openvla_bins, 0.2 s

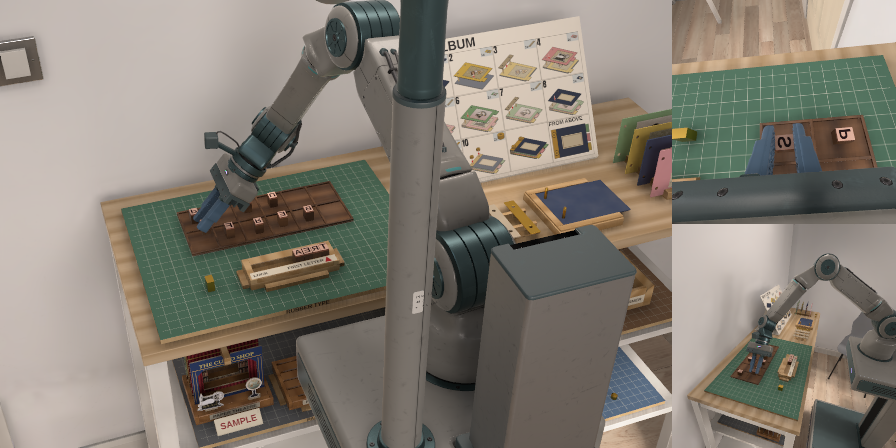R -248 -6 1761, -62 74 27, -34 -56 76, 19. Base. Camera 1932, -1 -80 -60

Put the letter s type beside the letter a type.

144 123 113 128 128 128 0 128 128 128
